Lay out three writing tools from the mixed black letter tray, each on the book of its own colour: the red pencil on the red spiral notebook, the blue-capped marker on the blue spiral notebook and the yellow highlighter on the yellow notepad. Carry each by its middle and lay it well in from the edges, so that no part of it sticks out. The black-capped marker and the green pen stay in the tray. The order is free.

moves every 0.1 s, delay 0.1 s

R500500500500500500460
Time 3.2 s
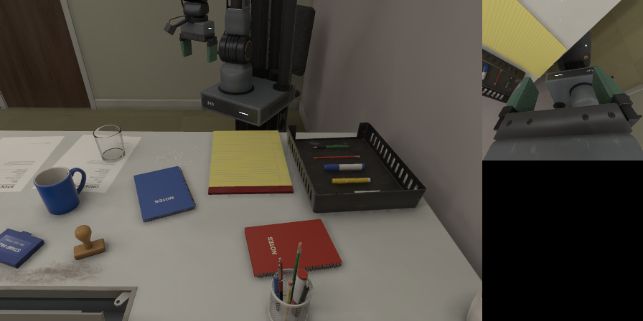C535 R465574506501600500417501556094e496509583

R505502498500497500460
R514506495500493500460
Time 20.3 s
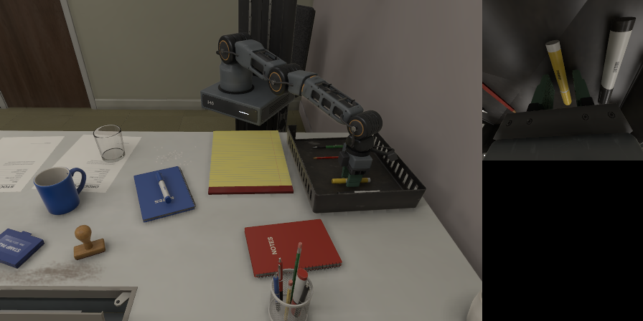C535 R584649441500600499506499400030e537594512

hold
hold
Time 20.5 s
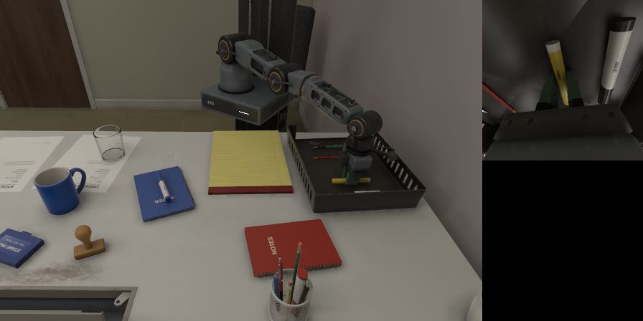C535 R584649441500600499506499400016e537594512

R500495500
R500487500
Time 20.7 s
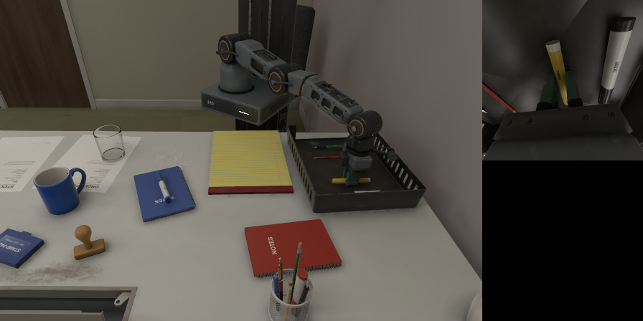C535 R584649441500600499506499400015e537594512

R501475499e501481498
R501464499
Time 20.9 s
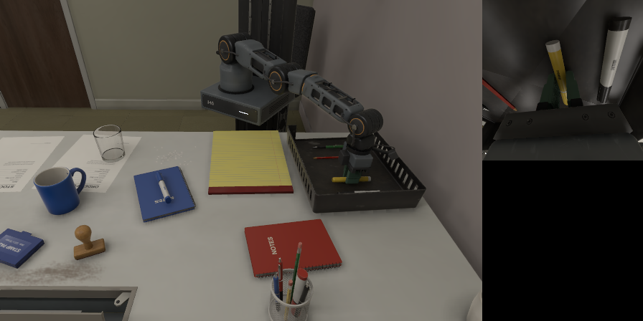C535 R584647441500600500506500400015e537593512

R499458500
R494461503
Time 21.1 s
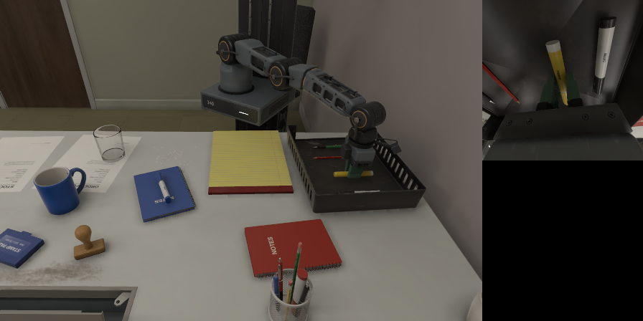C535 R584640441500600499506499400015e537588512

R490467505
R486477507
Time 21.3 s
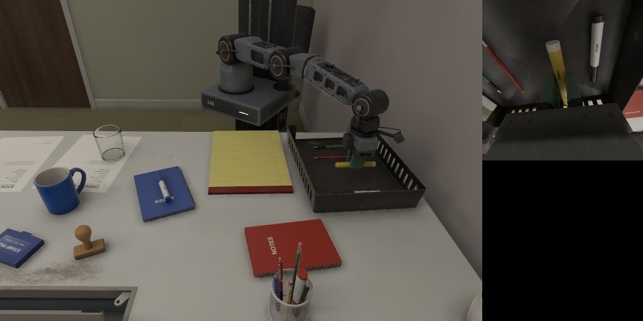C535 R583632441500600500506500400015e537577512

R485489507
R489496505
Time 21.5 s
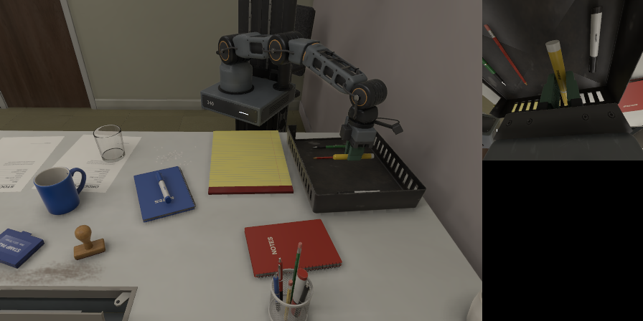C535 R581627443500600499506499400015e535566513

hold
hold
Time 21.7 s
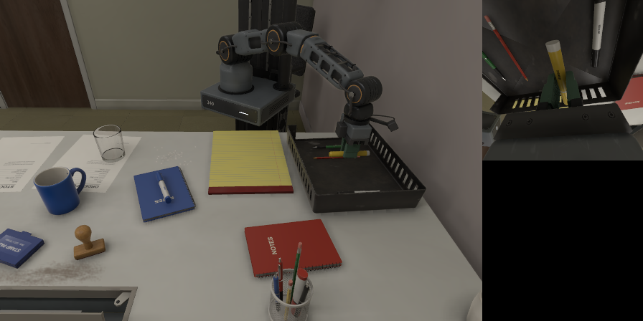C535 R578626444500600499506499400015e533561514

hold
R491500504
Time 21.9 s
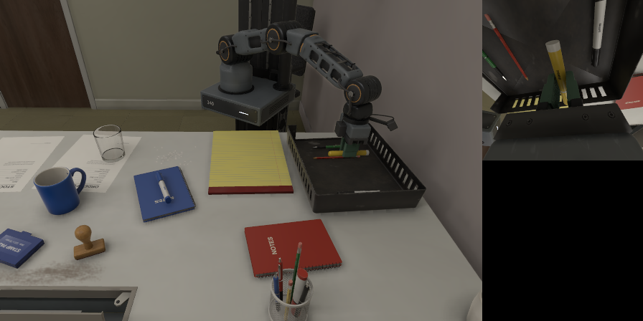C535 R578626444500600499506499400015e533560514

R480500509
R465499516
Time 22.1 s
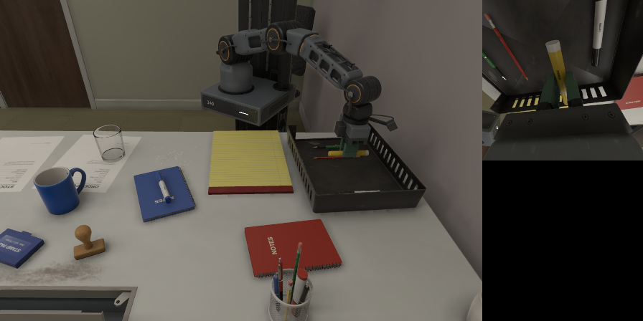C535 R577626445500600500506500400015e533559515

R456499521
R450499524
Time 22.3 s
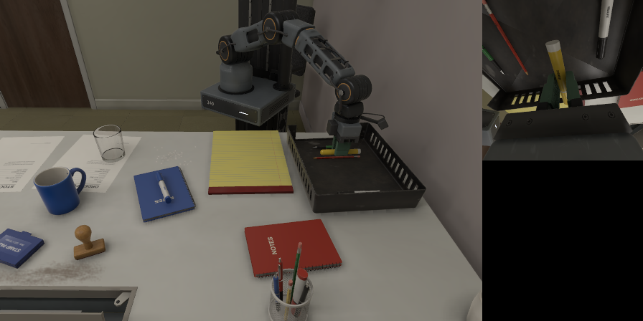C535 R570626447500600499506499400015e529550517

R448499525
R447500525
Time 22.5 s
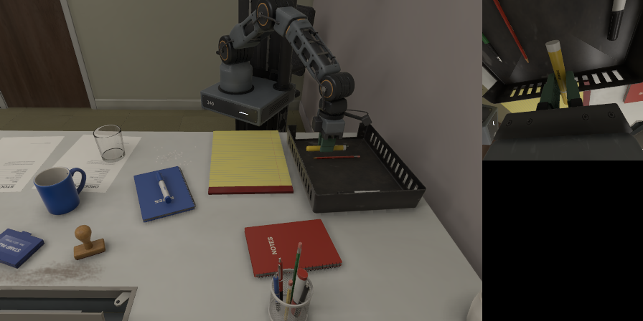C535 R560626452500600499506499400015e524541520

R447500525
R447500525
